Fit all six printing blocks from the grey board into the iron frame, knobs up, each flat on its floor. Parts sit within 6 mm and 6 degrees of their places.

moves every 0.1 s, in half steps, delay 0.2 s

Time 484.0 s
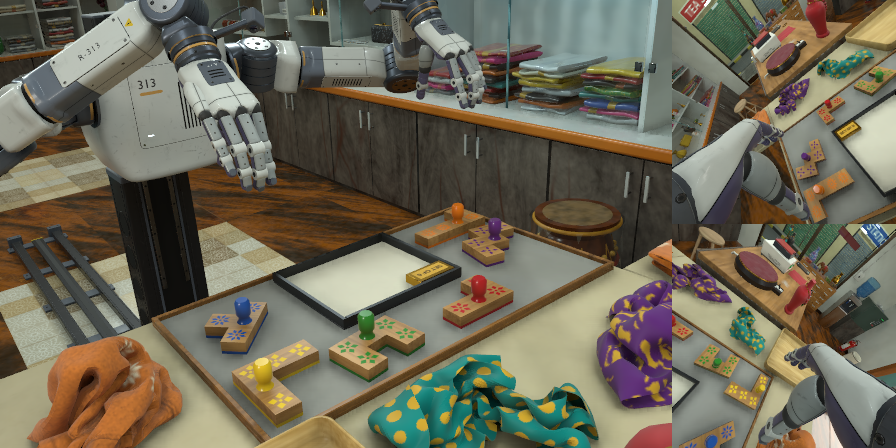C523 R467560446500600500558500418096t515488623i521606624m504606625r487607622l472604602e378549462 L545563542500600500442500582096t515512623i521394624m504394625r488393622l472396602e536563629

hold
B503500506
B512500521
B522500538
B527499546
B525498542
B516499529
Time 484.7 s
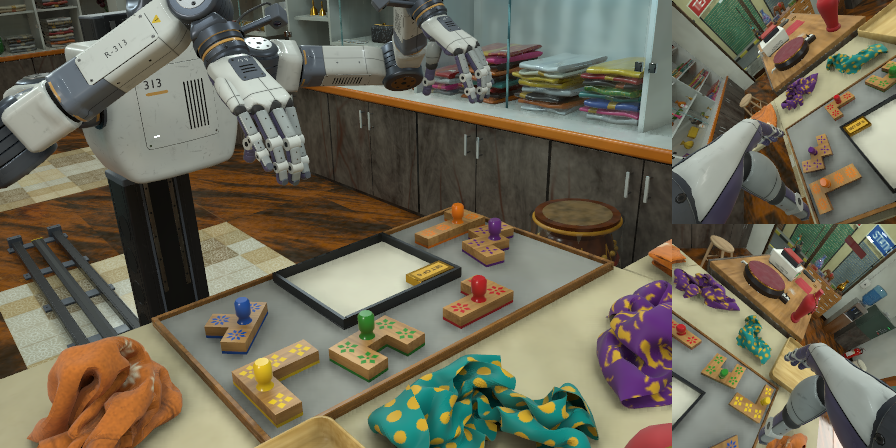C523 R480559447500600500564500423096t515488623i521606624m504606625r487607622l472604602e388549458 L552562548500600500436500577096t515512623i521394624m504394625r488393622l472396602e536563633

hold
hold
hold
hold
hold
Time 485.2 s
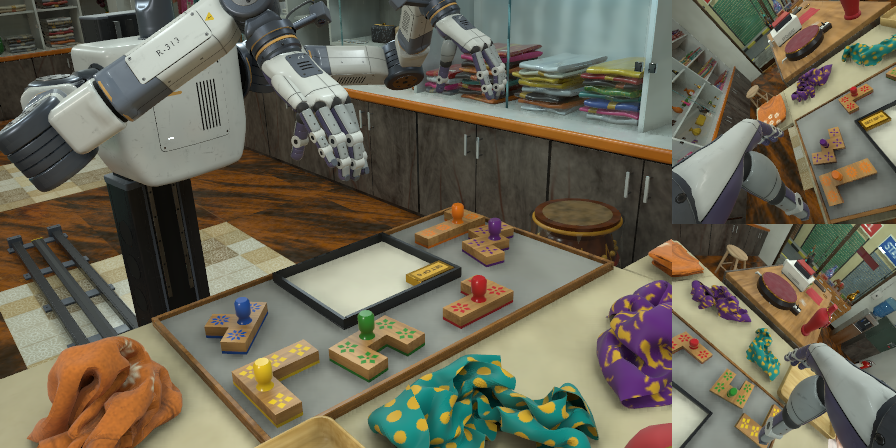C523 R493559449500600500569500427096t515488623i521606624m504606625r487607622l472604602e403549452 L558562554500600500431500573096t515512623i521394624m504394625r488393622l472396602e536563639

hold
hold
hold
hold
hold
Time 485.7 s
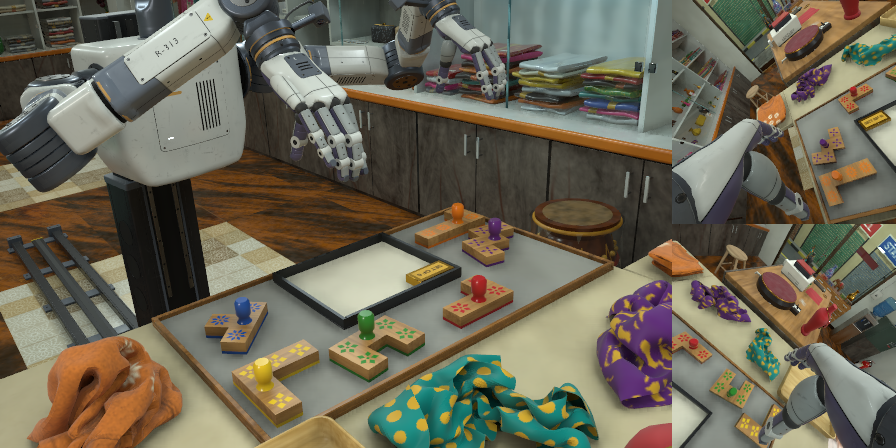C523 R493560448500600500569500427096t515488623i521606624m504606625r487607622l472604602e403549452 L558563554500600500431500573096t515512623i521394624m504394625r488393622l472396602e536563639

hold
Lr500501500
Li501500500m501500500r500518501l500505503
Li502500500r501548490l503533506
Li502500500m502500500r502562461l507560489
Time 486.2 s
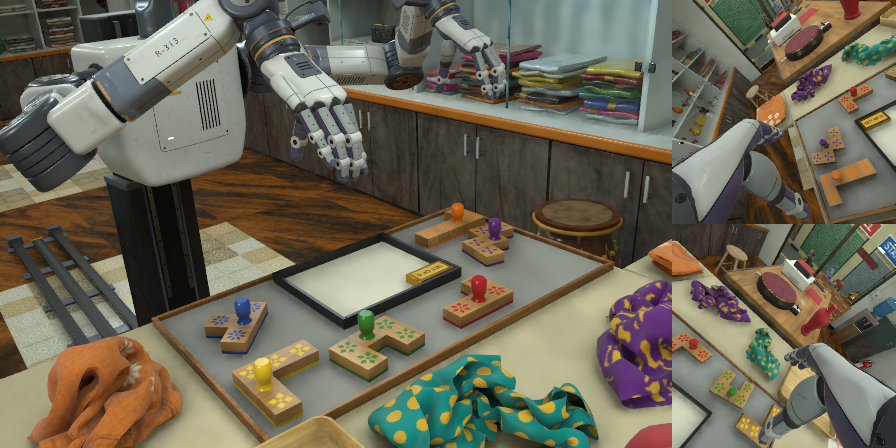C523 R493560448500600500569500427096t515488623i521606624m504606625r487607622l472604602e403549452 L558563554500600500431500573096t515512623i521394624m504394625r488394622l472396602e536563639

Lr502542450l507556460
Lr501516459l502528455
Ll500503472
Lr500500494l500499493
Lr501500498l501500498
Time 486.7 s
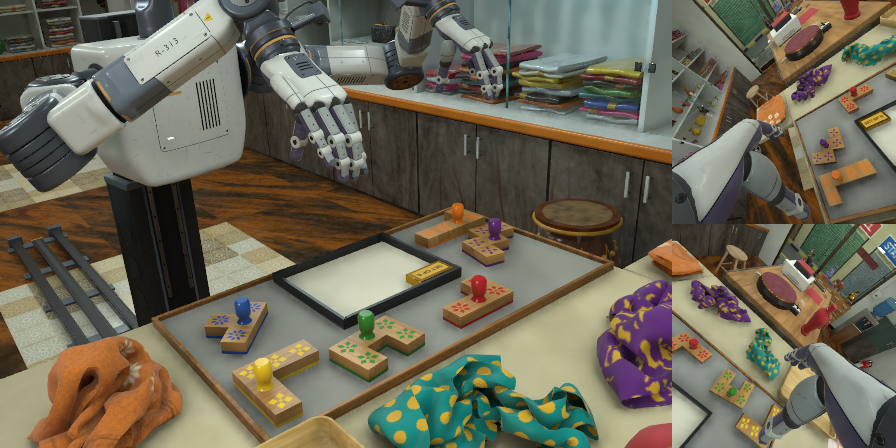C523 R493560448500600500569500427096t515488623i521606624m504606625r487607622l472604602e403549452 L558563554500600500431500573096t515512623i523394624m506394625r490460570l478462566e536563639

Rr500499500 Ll501500498
Ri501500500m501500500r500482501l500495503 Lr500500499
Ri502500500r501452490l503467506 Ll500500498
Ri502500500m502500500r502438461l507440489
Rr502458450l507444460
Rr501484459l502472455
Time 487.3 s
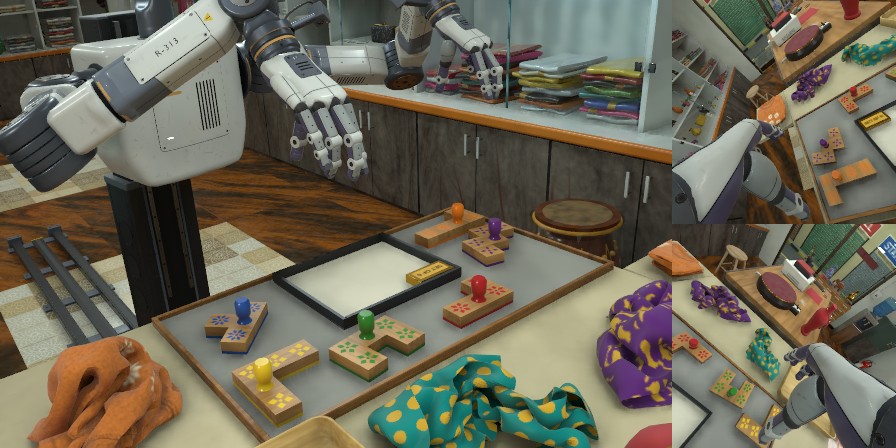C523 R493560448500600500569500427096t515488623i523605624m505606625r488569617l474581609e403549452 L558563554500600500431500573096t515512623i523394624m506394625r490460566l478461561e536563639

Rl501496471
hold
Rt500504501i500494501m500495500r501500497l501500496 Lt500496501i500506501m500505500
R496506497500504500500t500512501i500485501m500488500 L496508497500494500500t500488501i500515501m500512500
R494516494500508500500t500512501i501486501m500488500 L493520492500484500500t500488501i501514501m500512500
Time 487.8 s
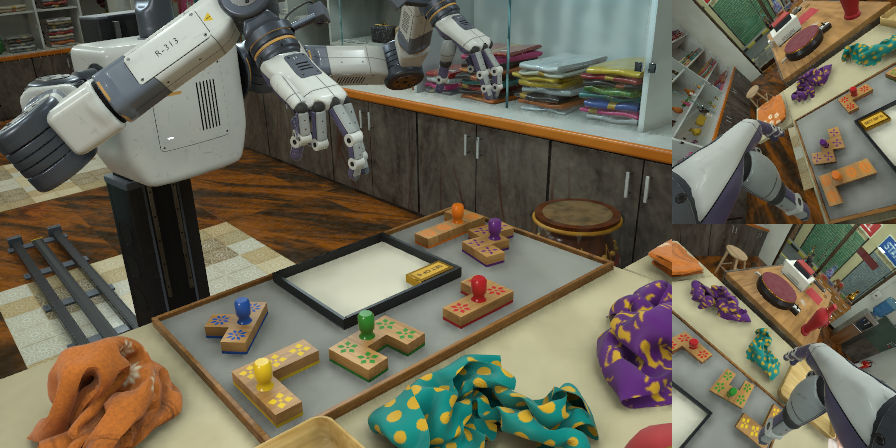C523 R493560448500600500569500427096t515488623i523605624m506606625r490540567l478539561e403549452 L558563554500600500431500573096t515512623i523395624m506394625r490460566l478461560e536563639

R480540481500524500500t500513500i501489500m500488500 L485552486500468500500t500487500i501511500m500512500
R468566468500542500500t500512500i500489500m500488500 L481582479500454500500t500488500i500511500m500512500
R449592451500566500500t500513500i500489500m500488500 L479610480500458500500t500487500i500511500m500512500
R440606442500580500500t500513500i500489500m500488500 L487620485500470500500t500487500i500511500m500512500
R433612434500590500500t500511500i500489500m500488500 L494624494500484500500t500489500i500512500m500512500
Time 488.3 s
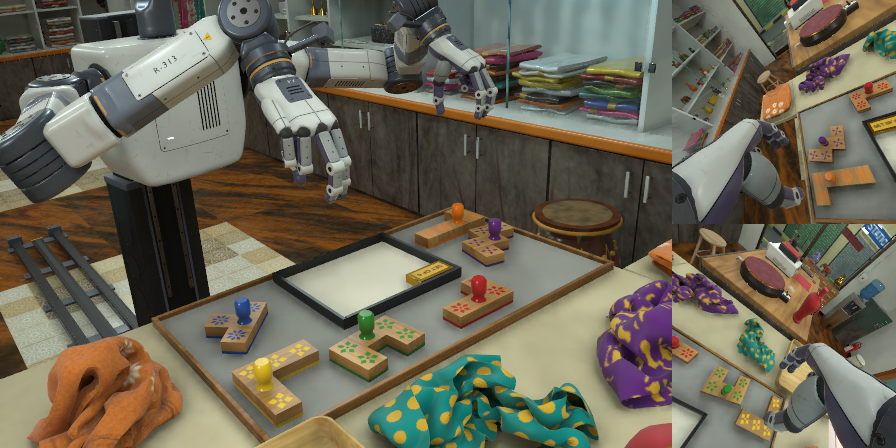C523 R489568444500600500553500415062t515507624i524584626m506586625r491540566l479539560e401553451 L555574551500600500417500555063t515493624i524416626m506414625r490460566l478461560e536565638

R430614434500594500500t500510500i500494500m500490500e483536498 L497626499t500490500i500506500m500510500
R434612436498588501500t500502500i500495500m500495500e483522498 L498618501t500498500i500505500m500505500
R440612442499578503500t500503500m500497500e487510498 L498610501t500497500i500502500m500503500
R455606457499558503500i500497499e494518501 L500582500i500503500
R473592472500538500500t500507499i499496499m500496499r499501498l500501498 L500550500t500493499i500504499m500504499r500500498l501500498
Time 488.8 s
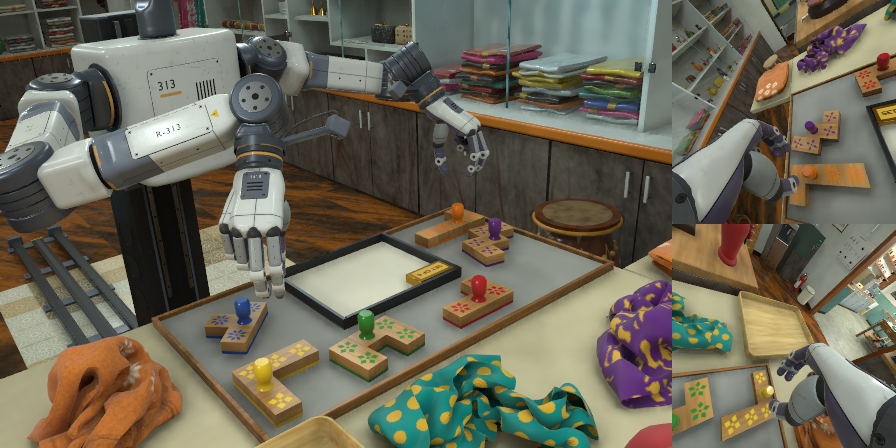C523 R473595429501600500484500401035t515521624i524571626m506572625r491540566l479539560e395562450 L554603550500600500411500547035t515479624i524429626m506428625r490460566l478461560e533573642

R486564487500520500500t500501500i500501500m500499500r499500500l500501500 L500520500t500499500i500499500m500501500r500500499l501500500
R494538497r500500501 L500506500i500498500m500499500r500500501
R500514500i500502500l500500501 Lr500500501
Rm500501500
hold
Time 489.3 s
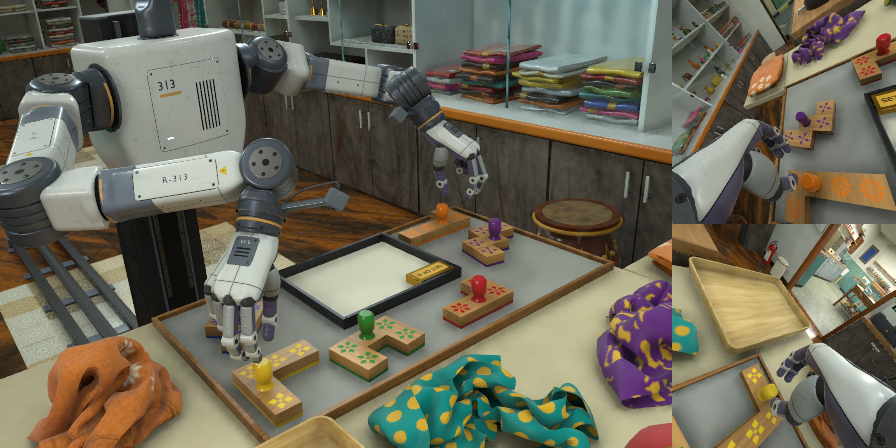C523 R468612424500600500461500408031t515524624i524570625m506570625r490540566l479540560e395568451 L554612549500600500412500547031t515476624i524430625m506430625r490460566l479461560e531575644

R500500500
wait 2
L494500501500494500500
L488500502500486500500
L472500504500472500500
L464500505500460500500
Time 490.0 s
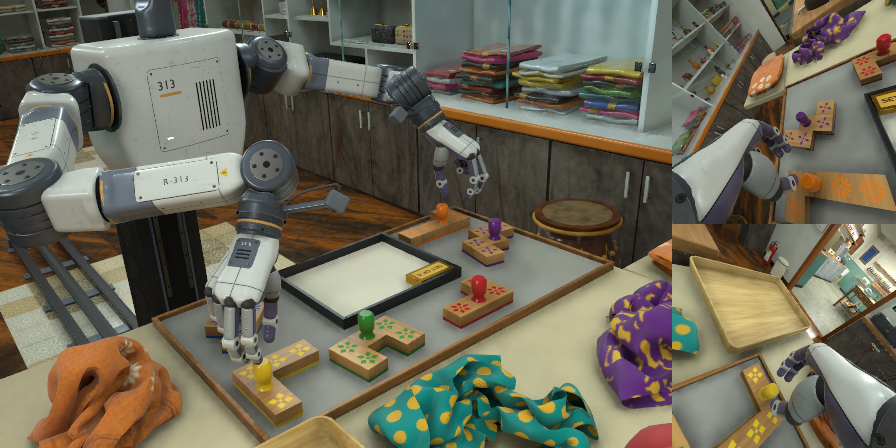C523 R468612424500600500461500408032t515523624i523570625m506570625r490540566l479539560e395568451 L553612550500600500411500546032t515477624i524430625m506429625r490460566l479461560e531576644

L465500504502464499500
L476500502502474499500
L488500502
L497500502500494500500
hold
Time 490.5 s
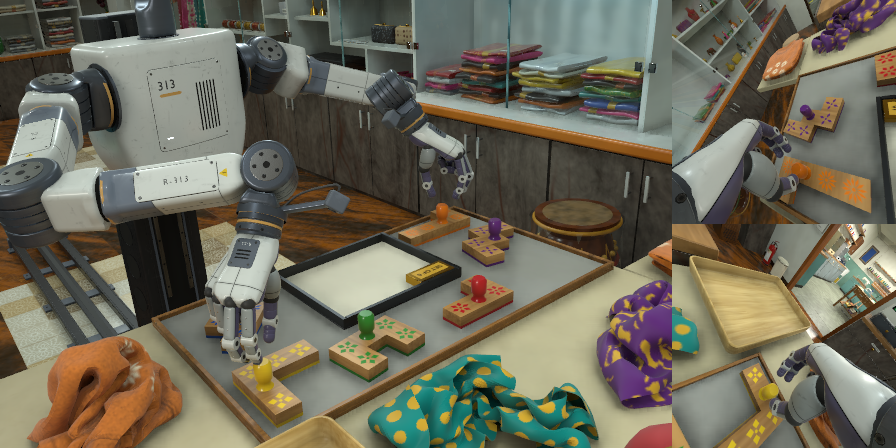C523 R468612424500600500461500408032t515523624i523570625m506570625r490540566l479539560e395568451 L547612550501600500403501523032t515477624i524430625m506429625r490460566l479461560e532580638

hold
hold
L500516500
L498530501
L498548501e495506507
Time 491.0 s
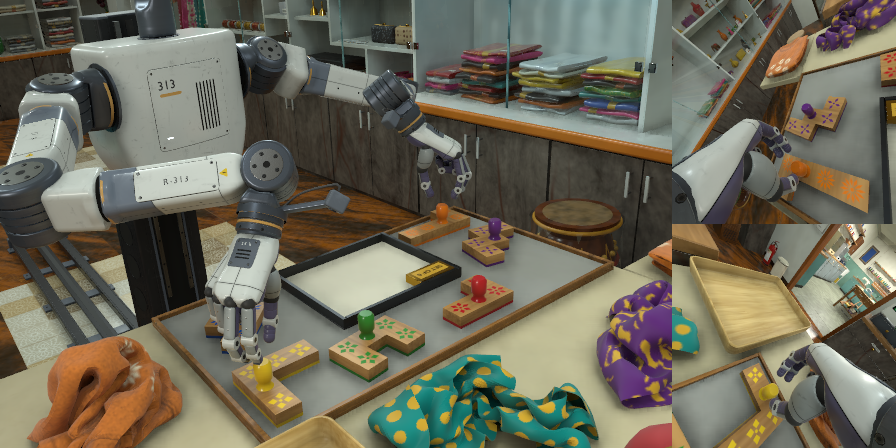C523 R468612424500600500461500408032t515523624i523570625m506570625r490540566l479539560e395568451 L546612551501600500402501520032t515477624i524430625m506429625r490460566l479461560e532581637

L498556501501500502500t500494500i500505500m500505500
L500550500
L500536500i500505500m500505500
L500518500t500495500i500506500m500505500
Lt500501500i500505500m500505500
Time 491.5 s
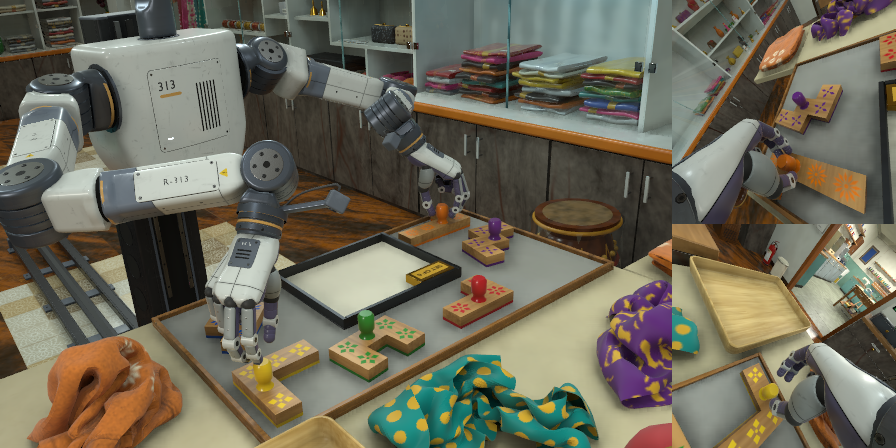C523 R468612424500600500461500408032t515523624i523570625m506570625r490540566l479539560e395568451 L546622551500600500402500520023t515472625i524434626m506434625r490460566l479461560e531583638

Lt500501500i500506500m500505500
Li500501500m500505500
Lm500505500
Lt500498499i500502499m500501499
Lt500493499i499505499m500502499r500500499l500500499
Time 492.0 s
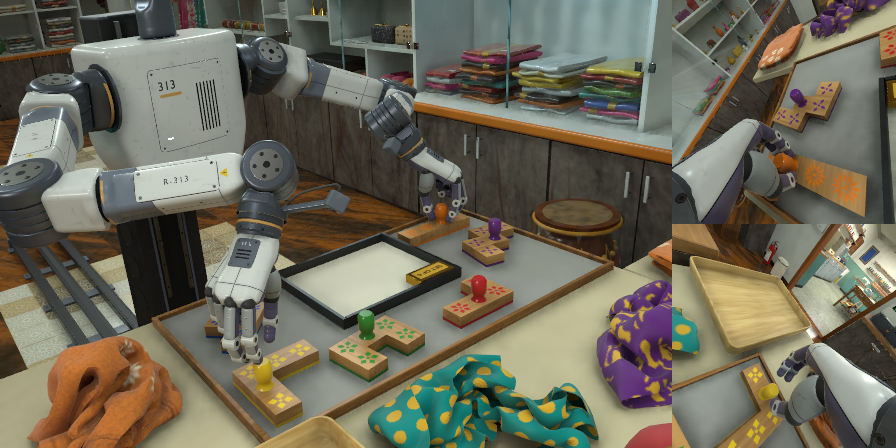C523 R468612424500600500461500408032t515523624i523570625m506570625r490540566l479539560e395568451 L546624551500600500402500520018t515473625i524439626m506440626r490460566l479461560e530584639

Lt500491498i499505499m500502498r500500497l500500497
Lm500503498
Lt501492498i499505498r500500497l501500497
L500494500m500503499r500500497l501499497
L500488500r500500497
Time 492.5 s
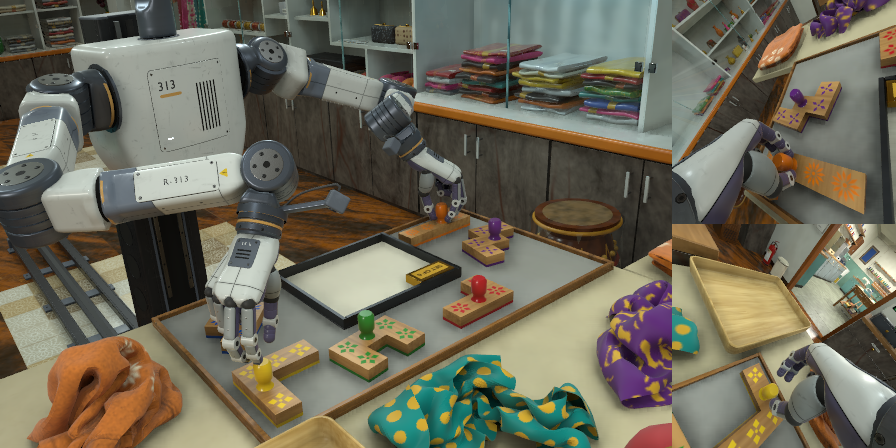C523 R468612424500600500461500408032t515523624i523570625m506570625r490540566l479539560e395568451 L546624551500600500402500520014t515470624i524441626m506441625r490460563l479461557e530584639

L500478500i499504499r500500497l500500498
L500470500r500499497l500500498
L500466500
L500470500t501492498i499505498m500504498r500499498l500499498
L500478500t501491498i499506498
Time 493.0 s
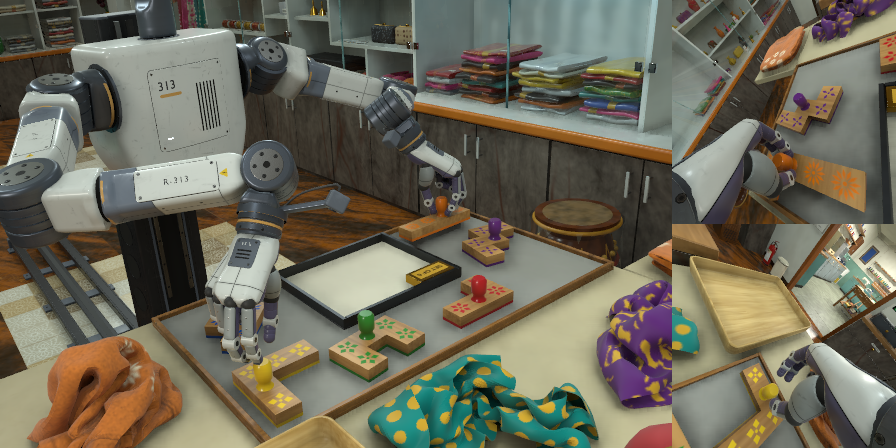C523 R468612424500600500461500408032t515523624i523570625m506570625r490540566l479539560e395568451 L546620551500600500402500520014t515470624i524441625m506441625r490460559l479460553e531583638

L500488500t501490497m500505498r500499498
Ll500499499
Lt501490497i499506498r499499499
Lr499499499
hold
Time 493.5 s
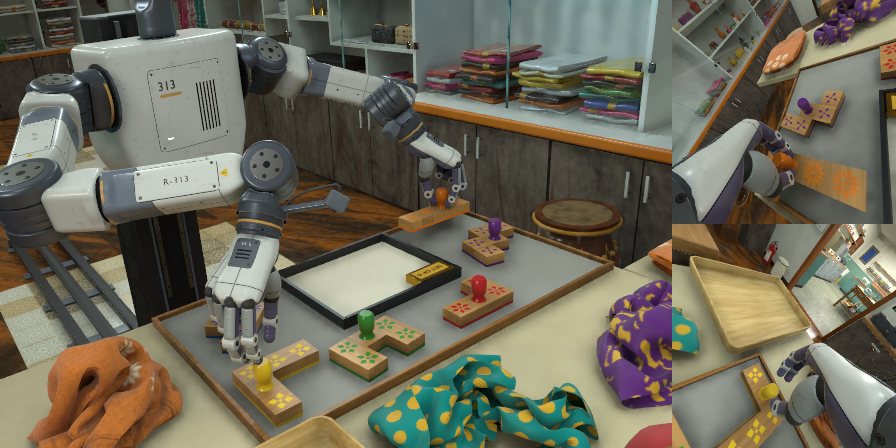C523 R468612424500600500461500408032t515523624i523570625m506570625r490540566l479539560e395568451 L546616551500600500402500520012t515469624i524441625m506442625r490458556l478459551e531582638

hold
L500486500
L499470498
L496444493500504500500
L489430485500510500500
L471440466499524498500
L451464442499538498500
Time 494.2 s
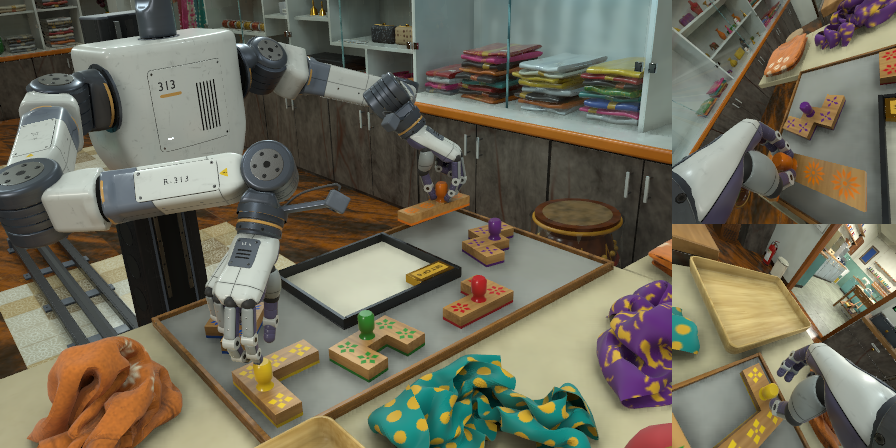C523 R468612424500600500461500408032t515523624i523570625m506570625r490540566l479539560e395568451 L546611550500600500402500521012t515469624i524441625m506442625r490458556l478458551e532581637

L429488416499556498500e510514441
L417496398499568498500
L409498388497576499500
L407500385497576499500
L406500383497578499500
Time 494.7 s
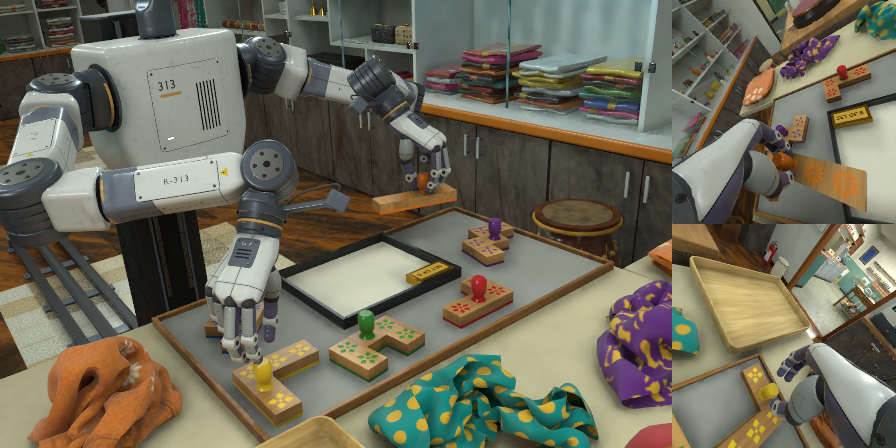C523 R468612424500600500461500408032t515523624i523570625m506570625r490540566l479539560e395568451 L534603535501600499415501553012t515469624i524441625m506442625r490458556l478458551e535582625

L405500384497578499500
L406498386496578500500e492508408
L407498385494576501500e488504406
L408500386494576501500
L414504392496572500500
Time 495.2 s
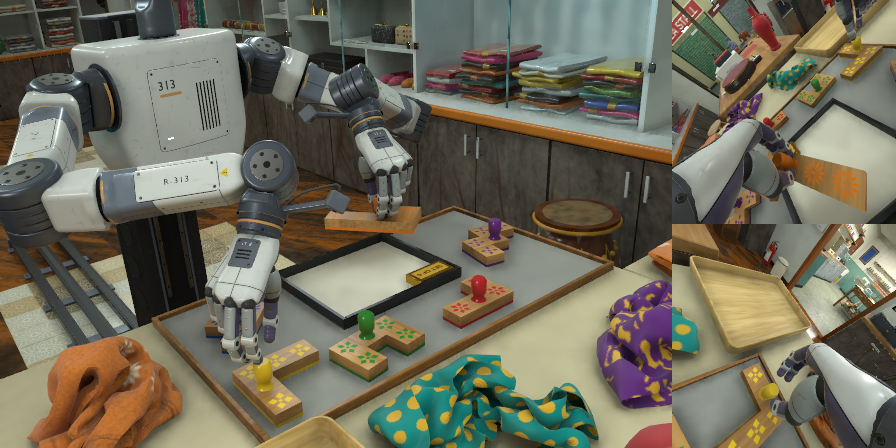C523 R468612424500600500461500408032t515523624i523570625m506570625r490540566l479539560e395568451 L511603508501600498464503593012t515469624i524441625m507442625r490458556l478458551e534587602

L430516413497558502500
L448534435497542502500
L470560464497526502500
L487576485498512501500
L498568497
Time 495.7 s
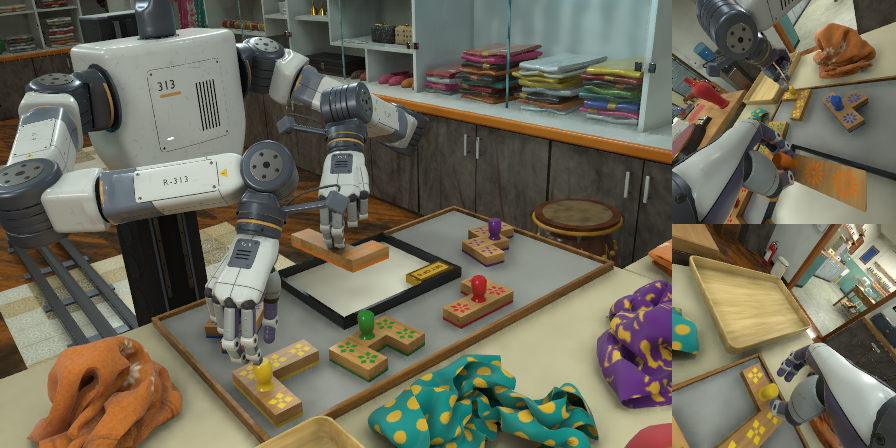C523 R468612424500600500461500408032t515523624i523570625m506570625r490540566l479539560e395568451 L493606485498600495515505599012t515469624i524441625m507442625r490458556l478458551e529588582

L500546500
L502524499
L500514500
L500508500
hold
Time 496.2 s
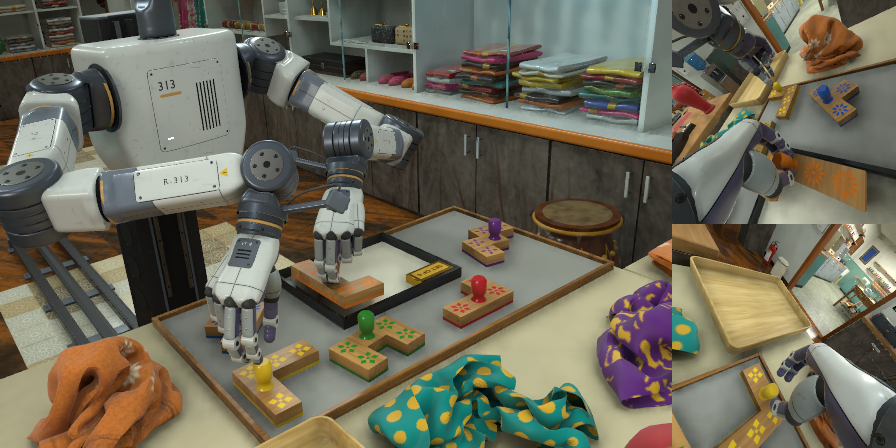C523 R468612424500600500461500408032t515523624i523570625m506570625r490540566l479539560e395568451 L491619483498600495521506598012t515469624i524441625m507442625r490458556l478458551e526594583

hold
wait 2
R499514498 L498500497503500496500
R499530498 L497502495507500492500
R499548498 L495506491508500489500
R499556498t500505500i500496500m500495500 L495510491508500489500
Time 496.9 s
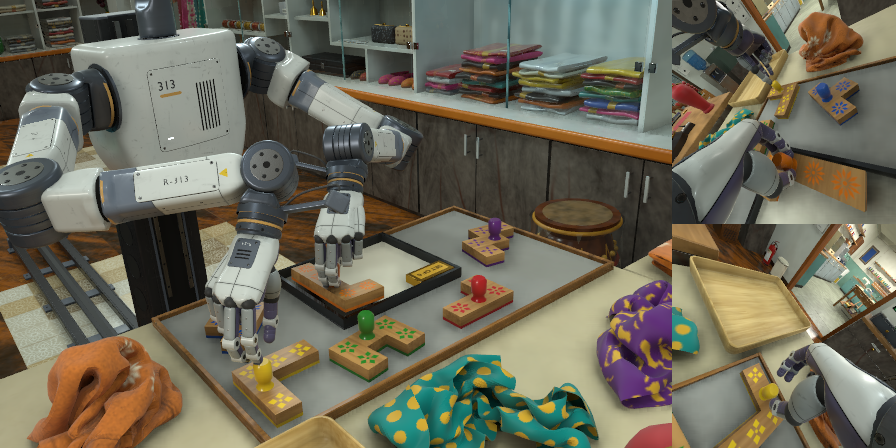C523 R468612424500600500461500408032t515523624i523570625m506570625r490540566l479539560e395568451 L491620483498600495520505598012t515469624i524441625m507442625r490458556l478458551e526594583

R500550500 L496514493
R500534500t500505500m500495500 L498516497503500496500t501493498i499505498m499503499r500499500
R498516501t500505500i500496500m500495500 L500514500t500498500i500502500m500501500r500499500
R500506500t500505500m500495500 L498508501t500501500i500499500m500499500r500501500
Rt500502500i500496500m500495500 Lt500503500i500497500m501497500r500501500
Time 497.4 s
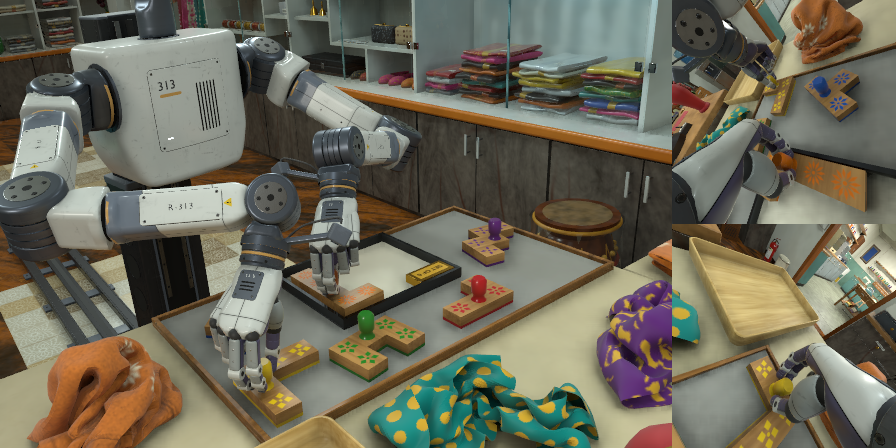C523 R468623424500600500461500408023t515528624i523567625m506565625r490540566l479539560e394574452 L490623481505600500521499598012t515469624i524441625m506442625r490458556l478458551e525594579

R500500500t500499500i500496501m500497500 Lt500504500i500494500m500495500
Rm500500499 L500502500t500508500i500487500m500488500r500500503l500501501
Ri500495500 L500500500t500506500i500486500m500490500r500501504l501502505
Ri500493500m500501500 L501488502t500502500i500488500m500494500r500501507l500501504
Rt500504499i500497499m500499500 L503472501i500497500
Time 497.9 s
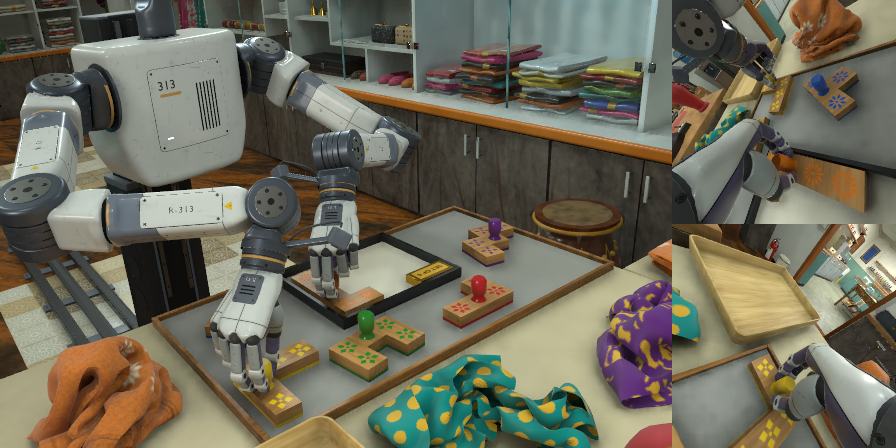C523 R468624424500600500461500408017t515529625i523561626m506561626r490540566l479539560e394574452 L490624481505600500521499598024t515475624i524436625m506435625r490458557l478459551e524594579

Rt501510498i499497498m500497499r500500499l500500499 L506440503500502500500i500503500r500501504l500500502
Rt501514496i499496497m500495498r500500497l501500497 L515420510r500500502
R500494500t501511497i499495498 L540424526500508500500r500500502
R500488500t501508498r500500497l501500497 L568450544501512502500l500500502
R501478502t501506499m500497499r500500497 L597478562502518503500
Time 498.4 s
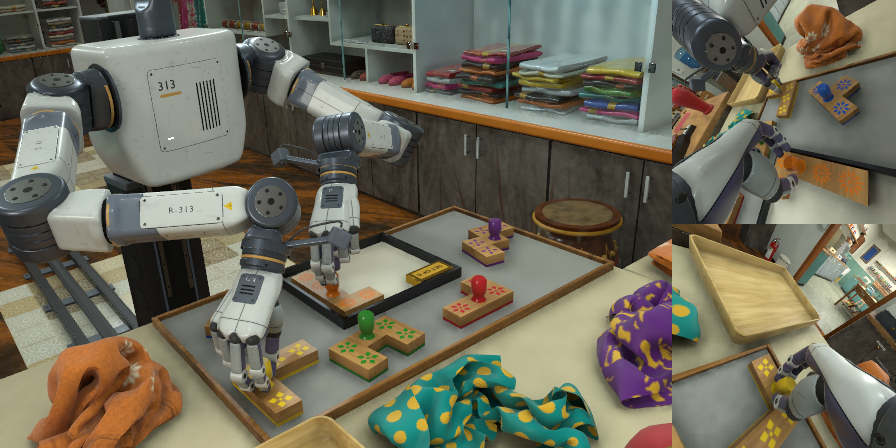C523 R468624424500600500461500408013t515532624i524559625m506560625r490540565l479539558e394574452 L491614482505600500522499598033t515477624i524429625m507429625r490460564l478460557e526590578

R501470502r500500497l500500498e500480496 L616492575500522504500
R500466500t501508498r500500497l500500498 L626500581499524503500l501500501
R499468498 L630500583501524502500
R500480500t502511497i499494498m500497499r500501497l500501498 L629500581501524502500
R502488499i499493498m500496498l500501498 L629502581501524502500l500501501
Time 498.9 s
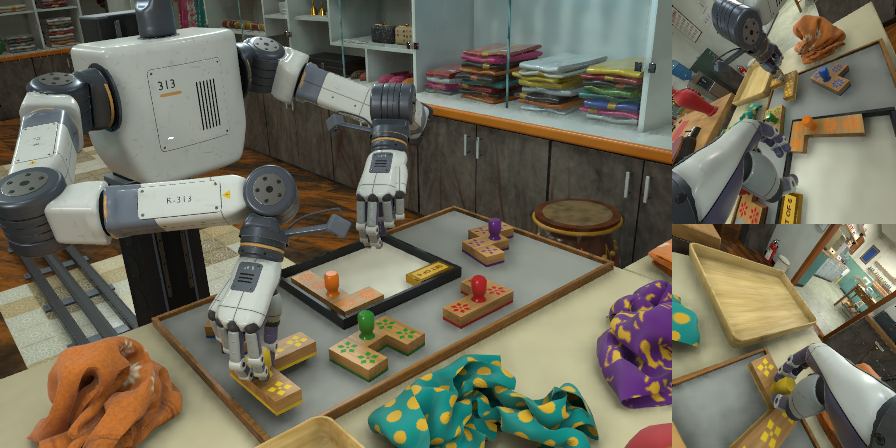C523 R468619424500600500461500408013t515531625i524559625m506559625r491540560l479540555e394571451 L513608496503600499535499593032t515477624i524429625m507429625r490460566l478460559e534585595

Rt502511497l500501498 L631504582501524502500
Rr499501499 L630502583501524502500
Rl500501499 L629502581501524502500e510474522
L622500578501524502500e509472508
Rr500501499 L610502569503522501500e509472495
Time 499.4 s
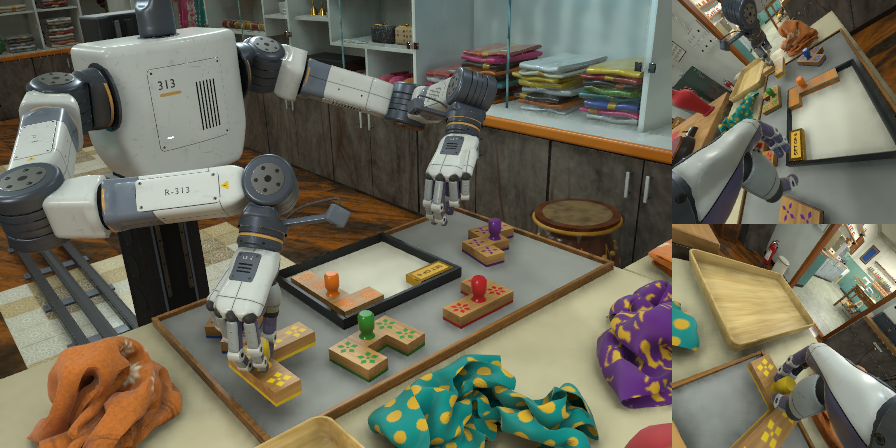C523 R468616424500600500461500408012t515532624i524559625m506559625r490541557l479541552e394570451 L544608516502600499553500585032t515477624i524429625m507429625r490460566l478461560e537581610

L591502559503518501500
L558502538502512499500
R498498501 L531500519502506499500
L513500507
hold
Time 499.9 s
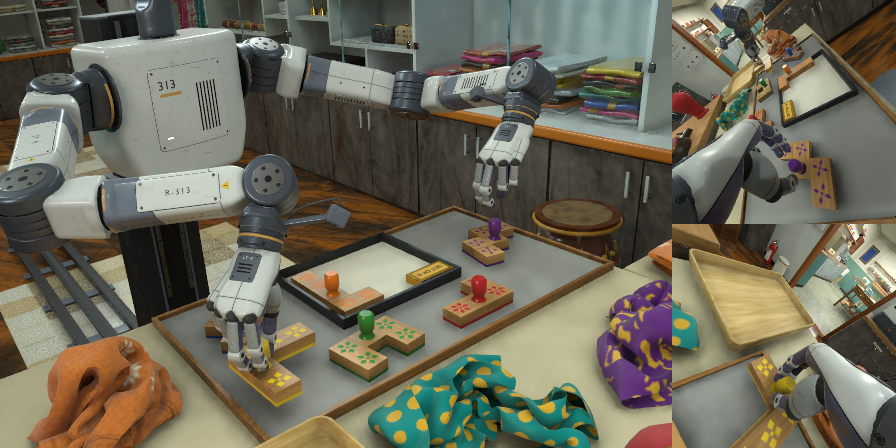C523 R468617424500600500461500408012t515532624i524559625m506559625r490542556l478542551e394570451 L568609531500600500566501575032t515477624i524429625m507429625r490460566l478461560e539575610

hold
hold
hold
R500486500
R501470502
R503442505500496500500
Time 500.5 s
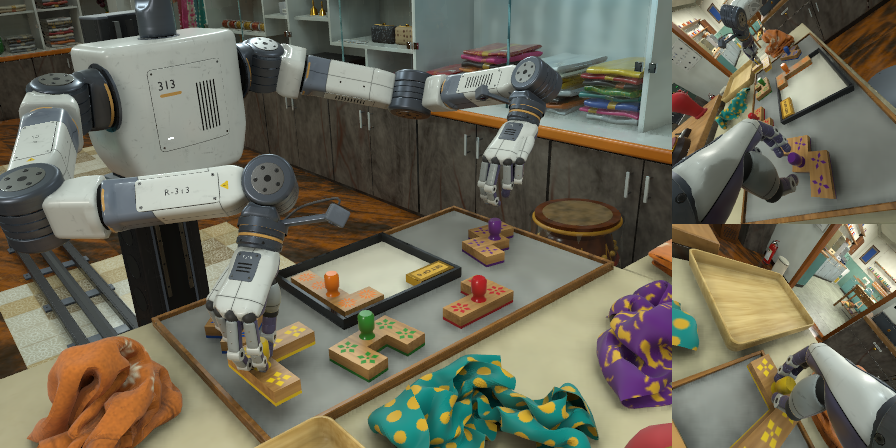C523 R468616424500600500461500408012t515532624i524559625m506559625r490542556l478542551e394570451 L570609532500600500567500575032t515477624i524429625m507429625r490460566l478461560e539575609

R508428514500488500500
R520438532500468500500
R532464557500446500500e490478494
R548486581503424501500e485486494
R557496597503410501500e486494496
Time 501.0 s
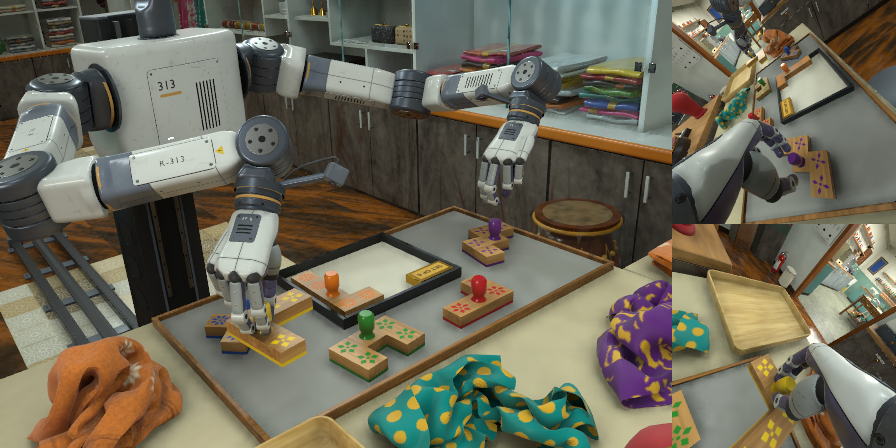C523 R470604428500600500474500403012t515532624i524559625m506559625r490542556l478542551e394565450 L570609532500600500566500575032t515477624i524429625m507429625r490460566l478461560e539575609

R563500607503400501500e492498498
R564500609502398499500
R565498610502396499500
R565498610502396499500
R565498610502396499500e519504505
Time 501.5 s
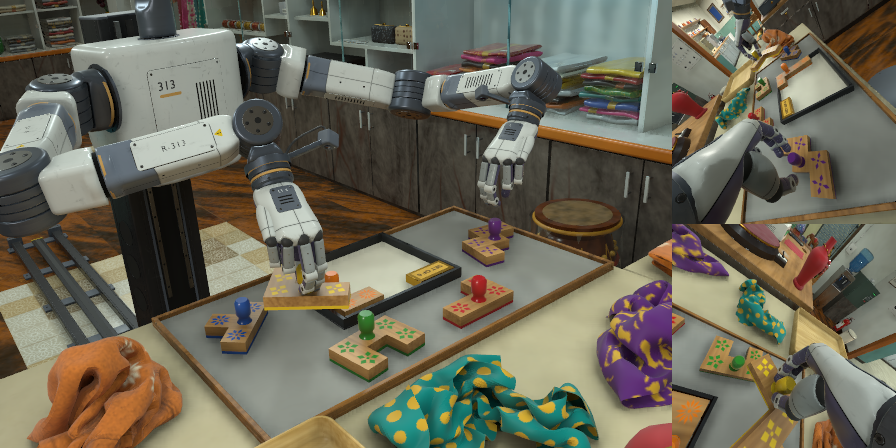C523 R484603452499600501548501412012t515532624i524559625m506559625r490542556l478542551e392564450 L570609532500600500566500575032t515477624i524429625m507429625r490460566l478461560e539575609

R565500610502396499500e530502508
R565500610502398499500e544500512 L500500500
R565500610502398499500t503512497r500501500e555500517
R566498610500396500500e569506525
R566498610500396500500e581508534
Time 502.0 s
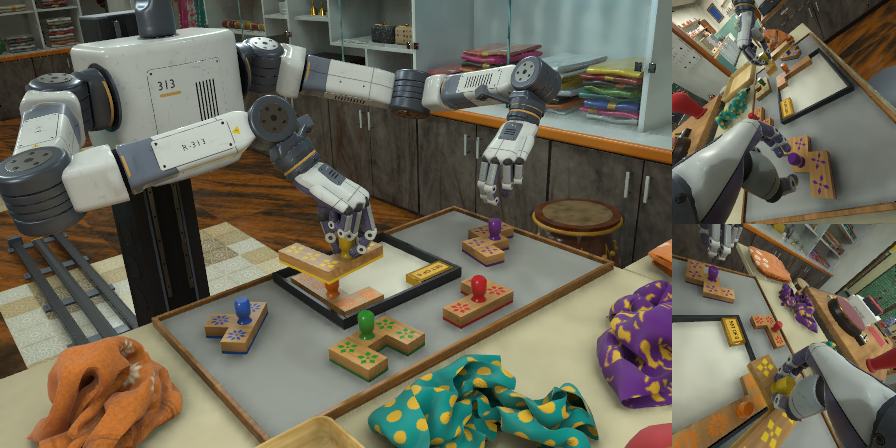C523 R499603478498600500598502478012t515532624i524559625m506559624r490542556l478542551e398564451 L570609532500600500566500575032t515477624i524429625m507429625r490460566l478461560e539575609

R566498610503396501500
R565498610503398501500
R563498607500400500500
R559502600499408498500
R548514581499426498500
